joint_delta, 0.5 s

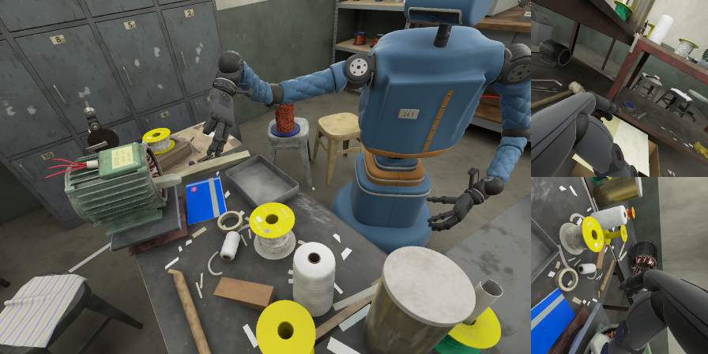R joints 52 74 7 83 64 -80 -53, 555 -685 999, 29 -57 -77, 89 46 -1, 96, tips 17 -13 122, 29 106 123, 6 107 125, -13 41 67. L joints 3 32 -31 107 77 -28 9, 386 51 577, -20 -86 -48, -98 20 5, 96, tips 17 13 122, 29 -106 123, 6 -107 125, -18 -107 121. Torso joints 183. Camera 1133 -389 1369, -74 -19 -64, -17 98 -10

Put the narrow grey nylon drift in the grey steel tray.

R421534594531538505516500t500500500i500500500m500500500r500500500 L509530482538472530536500 T462
